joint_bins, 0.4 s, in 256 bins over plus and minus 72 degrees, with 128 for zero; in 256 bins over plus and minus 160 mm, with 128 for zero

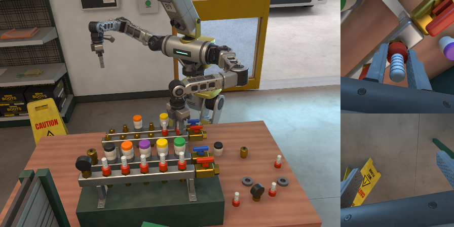R joints 17 104 1 108 -71 102 -121, 321 -440 1099, 0 0 -100, 65 76 0, 110. L joints 97 43 -96 82 -85 90 -159, 517 248 985, 0 0 -100, 30 95 0, 28. Torso joints 413. Base. Camera 1384 872 1759, -67 -51 -54, -58 81 -5

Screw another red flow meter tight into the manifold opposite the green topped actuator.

129 128 128 128 128 128 128 255 128 128 129 128 128 129 116 1 128 128 128 128
